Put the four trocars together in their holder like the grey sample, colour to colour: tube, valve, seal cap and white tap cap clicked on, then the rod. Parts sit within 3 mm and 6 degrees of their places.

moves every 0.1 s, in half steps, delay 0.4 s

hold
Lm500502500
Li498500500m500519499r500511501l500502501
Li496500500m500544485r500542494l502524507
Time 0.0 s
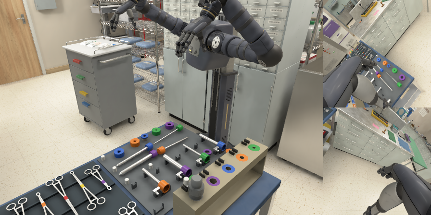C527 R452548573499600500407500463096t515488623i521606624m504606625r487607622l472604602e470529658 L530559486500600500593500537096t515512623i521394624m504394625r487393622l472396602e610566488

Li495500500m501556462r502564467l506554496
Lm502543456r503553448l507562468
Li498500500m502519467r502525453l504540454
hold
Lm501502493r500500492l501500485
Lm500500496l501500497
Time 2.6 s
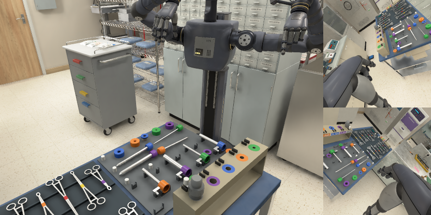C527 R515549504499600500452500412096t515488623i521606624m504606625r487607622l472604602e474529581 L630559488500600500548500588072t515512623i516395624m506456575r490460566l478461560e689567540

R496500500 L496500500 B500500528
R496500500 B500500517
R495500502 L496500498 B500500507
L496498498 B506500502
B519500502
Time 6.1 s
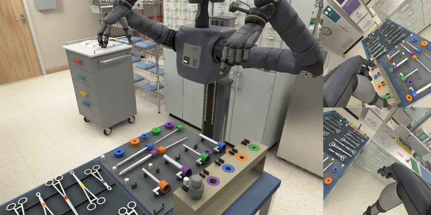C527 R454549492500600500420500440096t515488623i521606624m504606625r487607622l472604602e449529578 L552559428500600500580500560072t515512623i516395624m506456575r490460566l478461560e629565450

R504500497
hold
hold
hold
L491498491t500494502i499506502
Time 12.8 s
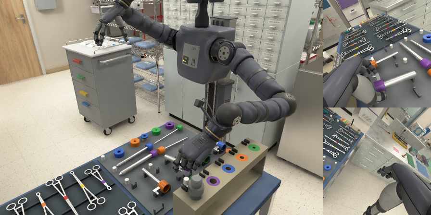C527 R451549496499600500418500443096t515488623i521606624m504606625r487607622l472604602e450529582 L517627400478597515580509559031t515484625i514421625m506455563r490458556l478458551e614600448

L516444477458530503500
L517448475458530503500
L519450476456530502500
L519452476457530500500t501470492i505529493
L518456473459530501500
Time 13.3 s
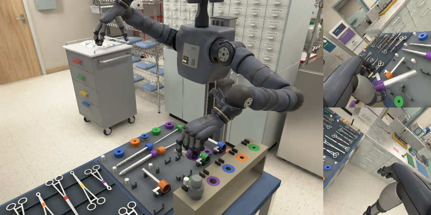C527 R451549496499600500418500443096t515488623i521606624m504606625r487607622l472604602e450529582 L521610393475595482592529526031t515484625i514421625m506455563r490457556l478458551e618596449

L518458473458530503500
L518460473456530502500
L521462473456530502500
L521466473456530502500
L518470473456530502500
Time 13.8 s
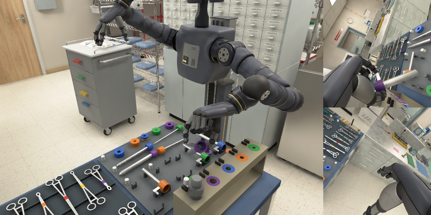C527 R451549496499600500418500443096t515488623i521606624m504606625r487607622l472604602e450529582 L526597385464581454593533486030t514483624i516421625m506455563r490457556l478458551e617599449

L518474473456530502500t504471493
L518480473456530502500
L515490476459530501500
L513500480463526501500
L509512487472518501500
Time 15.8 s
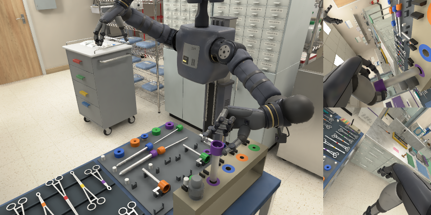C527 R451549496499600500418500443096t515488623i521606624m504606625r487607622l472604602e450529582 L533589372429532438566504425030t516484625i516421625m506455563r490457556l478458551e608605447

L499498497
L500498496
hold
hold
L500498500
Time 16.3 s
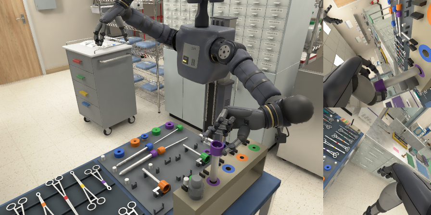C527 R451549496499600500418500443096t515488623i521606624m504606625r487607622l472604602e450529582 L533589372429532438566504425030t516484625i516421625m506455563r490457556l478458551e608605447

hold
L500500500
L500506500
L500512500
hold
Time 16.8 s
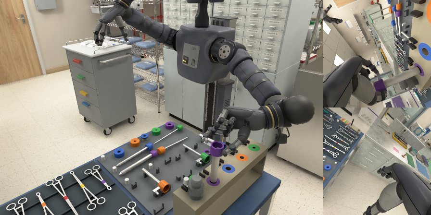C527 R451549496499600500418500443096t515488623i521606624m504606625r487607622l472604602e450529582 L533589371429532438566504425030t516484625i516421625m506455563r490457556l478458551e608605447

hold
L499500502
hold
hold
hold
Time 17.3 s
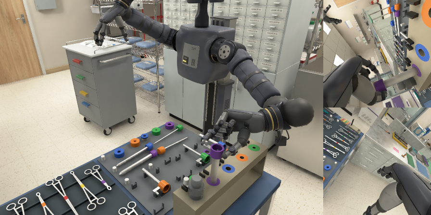C527 R451549496499600500418500443096t515488623i521606624m504606625r487607622l472604602e450529582 L533591371429532438566504425030t516484625i516421625m506455563r490457556l478458551e607605447

L500518504496502500500e506508505
L499538506494502499500
L500554504
L501560503498500499500
L500562500
L500554500
L499542502
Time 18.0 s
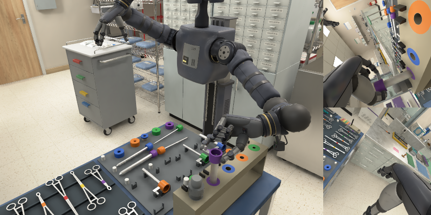C527 R451548496499600500418500443096t515488623i521606624m504606625r487607622l472604602e450529582 L533599372428531438566501425030t516484625i516421625m506455563r490457556l478458551e608609450

L499530502
L500520500
L502514501
L502508501
L500502500
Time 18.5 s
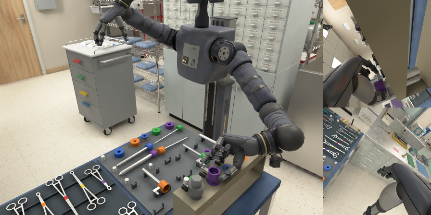C527 R451549496499600500418500443096t515488623i521606624m504606625r487607622l472604602e450529582 L533612372428531438566501425030t516484625i516421625m506455563r490457556l478458551e607616453

hold
hold
Lt501478496i501522496
L500498500t500492499i500508499
Lt500501500i500499500
L500492500t500502500i501498500
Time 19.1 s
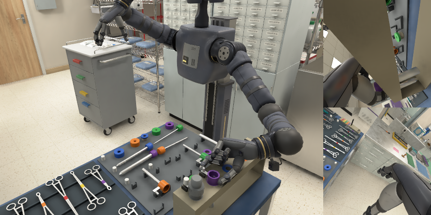C527 R451548496499600500418500443096t515488623i521606624m504606625r487607622l472604602e450529582 L533614372428531438566501425030t516484624i516421625m506455563r490457556l478458551e606616453

L500466504506498497500t500503500i501497500
L503438513514494491500t500504500i500496500e526464489
L504440536525488482500t500508500i500494500m500501505r500502504l501502502
L505460559537484476500t499506500i499497500m500502507l501503503
L506482575541482474500t499503500m500502508r500502507l501502506
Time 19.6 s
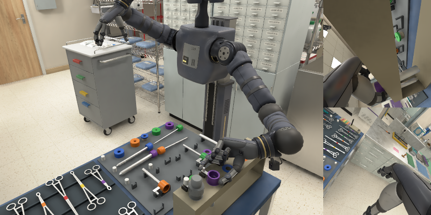C527 R451549495499600500418500443096t515488623i521606624m504606625r487607622l472604602e450529582 L533611372429533438566502425034t516486625i516418625m506455563r490457556l478458551e607615453

L507498582543482473500t499495500i499505500m500500507r500501508l500501507
L510512586544482471500t500488500i500512500r500501506
L510520589544482471500
L509528588543482473500t500497500i500504500
L509534588543482473500t501489498i501512498m500500498r500500498l501499498
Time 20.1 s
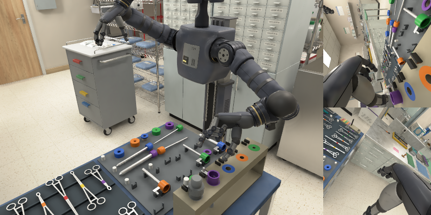C527 R451548496499600500418500443096t515488623i521606624m504606625r487607622l472604602e450529582 L536603388449566445578508438041t515492625i515415625m506457572r490459563l479461557e619606453

L510540586544482471500t500502500i500501500m500500501r500499500l501500500
L509546583544482471500t501491498i501511498m500500499r500500499l500500499
L506554575543482473500t499503501i499496501m500500501r500500501l500500501e513490505
L506558562540484476500t500501500m500500501
L504552540527490482500i499494501
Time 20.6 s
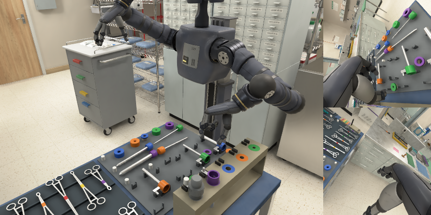C527 R451548496499600500418500443096t515488623i521606624m504606625r487607622l472604602e450529582 L539613414479593471589507456020t515478624i516430624m506456573r490460565l479461558e625603456

L502542519516494490500
L501524507
L501508503
hold
hold
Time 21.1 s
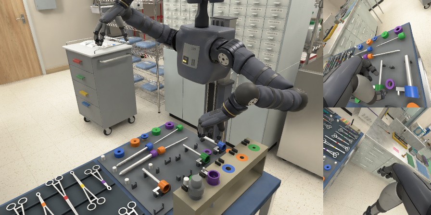C527 R451548496499600500418500443096t515488623i521606624m504606625r487607622l472604602e450529582 L542627429500600499595500468024t515480624i515426625m506457574r490460566l479461559e627602457

L498518499
L496538498
L496544498
L498540499
L499530502
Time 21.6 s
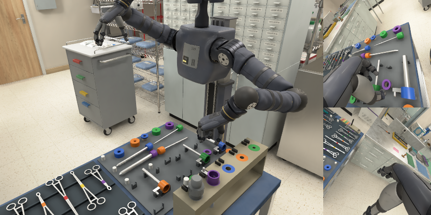C527 R451548496499600500418500443096t515488623i521606624m504606625r487607622l472604602e450529582 L542630429500600500595500468024t515480624i515426625m506457574r490460566l479461559e627604458

L499518502t500496500i500504500
L502510501t500495500i500505500
hold
L500500500t500496500i500505500
Lt500497500i500505500
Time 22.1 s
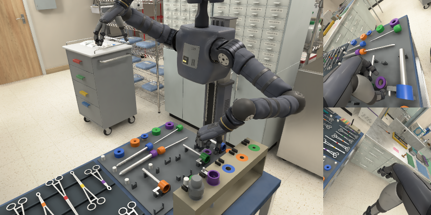C527 R451548496499600500418500443096t515488623i521606624m504606625r487607622l472604602e450529582 L541639429500600500595500468023t515480624i515426625m506457574r490460566l479461559e627607460

Lt500497500i500505500
Li501503499
Lt500491498i501509498m500500498r500500498l500500498
Lt501485496i502515496m500500497r500500497
Lt501483495i502516495l501500497
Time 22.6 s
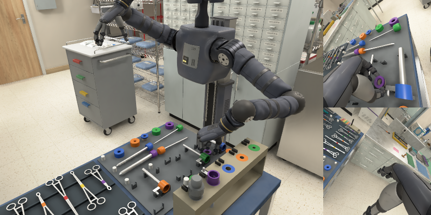C527 R451549496499600500418500443096t515488623i521606624m504606625r487607622l472604602e450529582 L541640429500600500595500468016t515475624i515432626m506457574r490460566l479461559e628607460

Lt501482495i502517495m500500497r500500497
Lm500500497r500500497l501499498
Lm500500497l500500498
L500496500m500500497r500500497l500500498
L501476498500496500500
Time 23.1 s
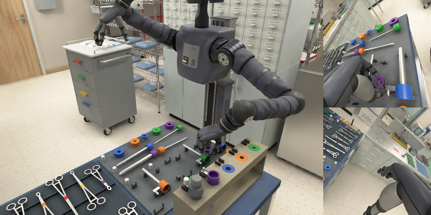C527 R451549496499600500418500443096t515488623i521606624m504606625r487607622l472604602e450529582 L541640429500600500595500468013t515473624i515434625m507456571r490460563l479461557e628607460

L499450493500488500500m500500497r500499497l500499498
L495428470500474500500
L493414444500460500500m500500497l500499498e494454472
L490416423500452500500m500500497r499499498l500499498
L487426412500450500500
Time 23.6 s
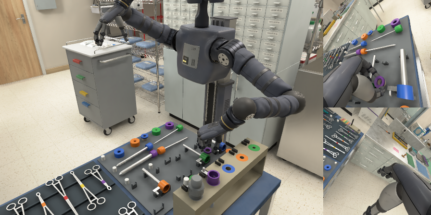C527 R451549496499600500418500443096t515488623i521606624m504606625r487607622l472604602e450529582 L541634428500600500596500473013t515473624i515434625m507456567r490460559l479460554e628606459

L486434405500450500500
L486438401500448500500m500499499r500498499
L486446401498448499500
L488452401498450499500
L489460400498450499500e461364484
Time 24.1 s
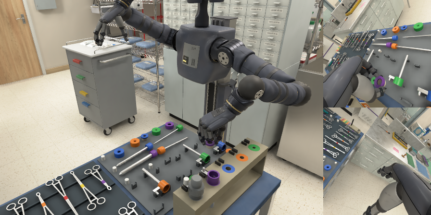C527 R451549496499600500418500443096t515488623i521606624m504606625r487607622l472604602e450529583 L538613407500600501599500516013t515473624i515434625m507456563r490458556l478459551e624589450

L488470401497450501500e446390488
L487486412499452502500e438418488
L488498426499456502500e442442490
L494514452498468499500e458474490
L497524476498482499500e479496493
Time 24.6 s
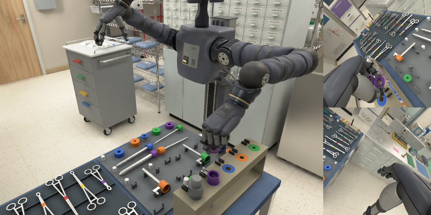C527 R451548496499600500418499443096t515488623i521606624m504606625r487607622l472604602e450529582 L535601380500600500580499560013t515473624i515434625m507455563r490457556l478459551e615555445

L500520491498492499500e492500498
hold
hold
hold
hold
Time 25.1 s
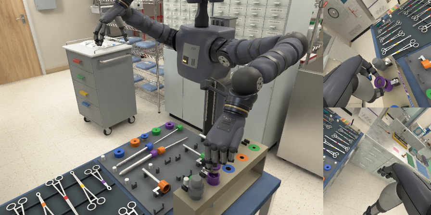C527 R451549496499600500418500443096t515488623i521606624m504606625r487607622l472604602e450529582 L533603368500600500562500578013t515473624i515434625m507455563r490457556l478459551e605547442

hold
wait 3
L499506502499500502500
L499510502
L499512502
L500512500
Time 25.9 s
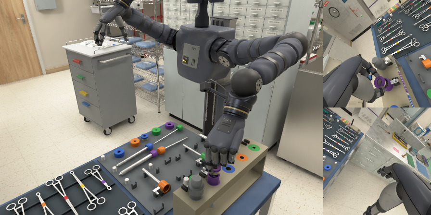C527 R451548496499600500418500443096t515488623i521606624m504606625r487607622l472604602e450529582 L533603368501600500562500578013t515473624i515434625m507455563r490457556l478459551e605547442

L500516500
L499516502
L502518501
L502520501500500500500
L500516500
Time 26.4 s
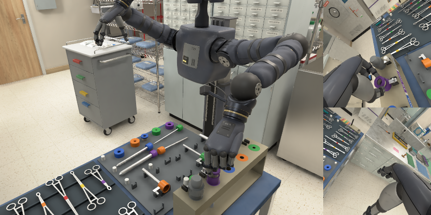C527 R451548496499600500418500443096t515488623i521606624m504606625r487607622l472604602e450529582 L533607368500600499562501578013t515473624i515434625m507455563r490457556l478459551e606548442

hold
hold
L503504499t501488497i502513497
L503502499t501496499i501504499
Lt500501500i500499500
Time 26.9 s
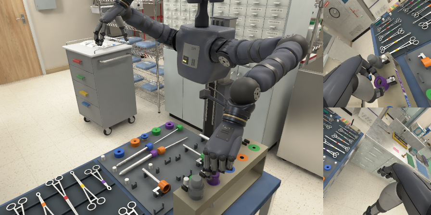C527 R451548496499600500418499443096t515488623i521606624m504606625r487607622l472604602e450529582 L533609368499600499562501578013t515473624i515434625m507455563r490457556l478459551e606549442

L502496501t500502500i500498500
L505466507t500503500i500497500
L510442521t500504500i500496500
L522458558t500504500i500495500m500501505r500502504l500500503e564546515
L534490594i500497500m500502507l500501503e592626518
L538518605t500510500i500490500m500501509r500502507l501502506e575682521
L535532602t500514500i500486500r500500504l500501503e540686527
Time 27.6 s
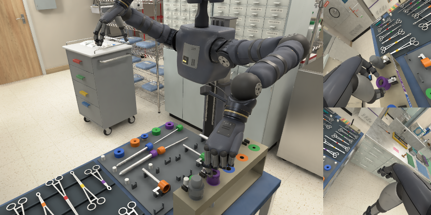C527 R451549495499600500418500443096t515488623i521606624m504606625r487607622l472604602e450529582 L534602370500600499562501578019t515477624i515430625m507455563r490457556l478459551e609548443

L537544602504502502500m499499505r500500502l500500503e521668542
L540550606507504504500r500500502l500500502
L543554608513508509500r500500502
L545558604519512515500
L542562598523514521500r500500502l501500501
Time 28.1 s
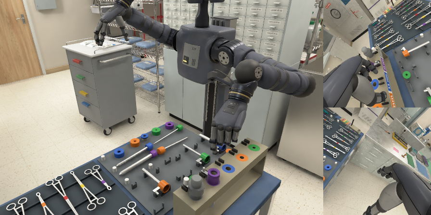C527 R451549495499600500418500443096t515488623i521606624m504606625r487607622l472604602e450529582 L544607397498600499562502578039t515490624i515415625m507457572r490459562l478460557e625591451

L538562592527516523500
L529554571524516519500
L516542547517512515500r500501501l500501501
L508526524
L503512508504502502500
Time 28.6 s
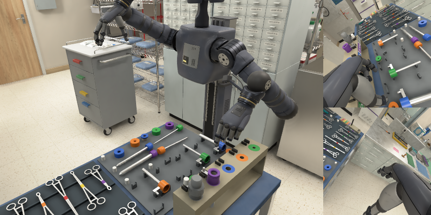C527 R451548496499600500418500443096t515488623i521606624m504606625r487607622l472604602e450529582 L554622425483597517570500571043t515493624i515413625m506456574r490459565l479460559e629623475

hold
hold
L495516504
L493534510
L491540513
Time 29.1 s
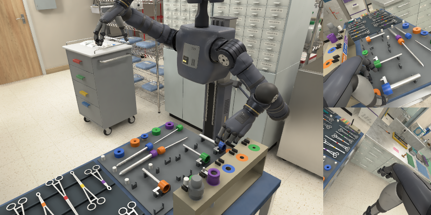C527 R451549496499600500418500443096t515488623i521606624m504606625r487607622l472604602e450529582 L556628432477594525574500567043t515493624i515413625m506456574r490460566l478461560e629629484

L490538511
L494528508
L497516505t500495500i500504500
L498508504t500494500i500505500
Li500505500
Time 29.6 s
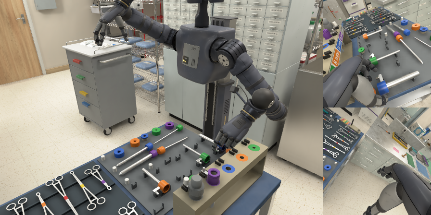C527 R451548496499600500418500443096t515488623i521606624m504606625r487607622l472604602e450529582 L554636434477594525574500567043t515493624i515413625m506456574r490460566l478461560e628631489

Lt500496500i500505500
L500500500t500496500i500505500
Li500505500
Lt501496500i501505500
Lt501486499i502514498m501500497r500500498l501499498
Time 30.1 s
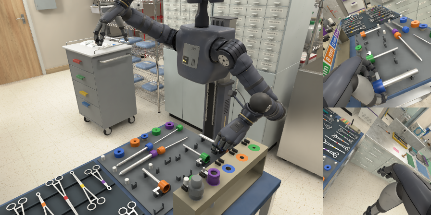C527 R451549496499600500418500443096t515488623i521606624m504606625r487607622l472604602e450529582 L553639435477594525574500567034t515487624i515419625m506456574r490460566l478461560e628632491

Lt502476496i503523495r500500497
Lt501475495i502525494m500500497l501500497
Lt501473494i502527494m500500497r500500497l501500497
Lm500500497r500500497
Lm500500497r500500497l500500498
Lm500500497r500500497l500500498
hold
L500496500m500500497r500499497l500499498
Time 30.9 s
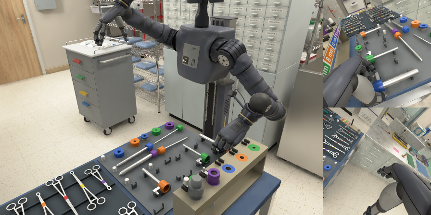C527 R451549496499600500418500443096t515488623i521606624m504606625r487607622l472604602e450529582 L553639435477594525574500567031t515485624i515422625m506456570r490460562l479461556e628632491

L498476499496504500500
L499454497491508500500m500500497l500499498
L498438490477516501500
L497432480463526501500m500499498r499499499l500499499
L494432472459530501500
